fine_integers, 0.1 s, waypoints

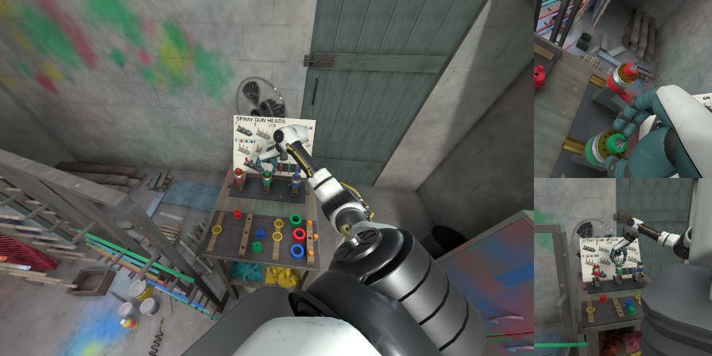R 512 -439 974, -1 0 -100, 83 55 -1, 30, tips 15 24 124, 24 70 125, 7 70 125, -10 41 66, -21 39 60. Base. Head -40 45. Camera 55 -58 1538, 54 -45 -71, -64 -77 0
51179,-43877,97414,-14844,-27647,108,3045,1493,2417,12426,2390,6967,12528,651,6957,12544,-964,4050,6601,-2118,3861,5997,0,0,0,-6931,7904

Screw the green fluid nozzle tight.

51226,-43875,97508,-11485,-29263,29,3107,1449,2365,12418,2294,6982,12554,676,7034,12590,-956,4030,6517,-2094,3860,6001,-5,-8,-1,-6824,7910
